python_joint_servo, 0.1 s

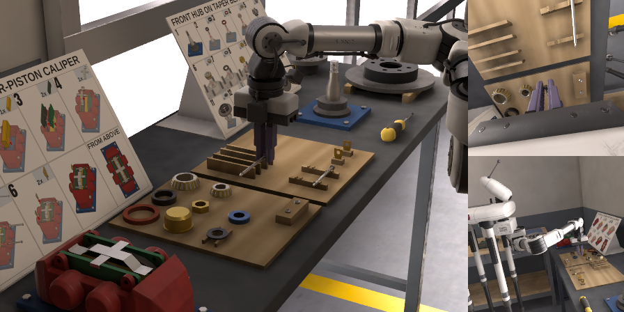R joints 68 100 -81 115 -77 94 -47, 669 -66 970, 0 0 -100, -99 -10 0, 9. Torso joints 611. Base. Camera -45 1046 1536, 53 -75 -40, -82 -58 0
arm.servo_j([1.178, 1.743, -1.407, 2.008, -1.343, 1.646, -0.818])
arm.gripper.move(0.009)
torso.move(0.611)
base.move(0.000, 0.000, 0.000)

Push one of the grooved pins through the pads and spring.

arm.servo_j([1.018, 1.772, -1.416, 1.985, -1.323, 1.630, -0.690])
arm.gripper.move(0.000)
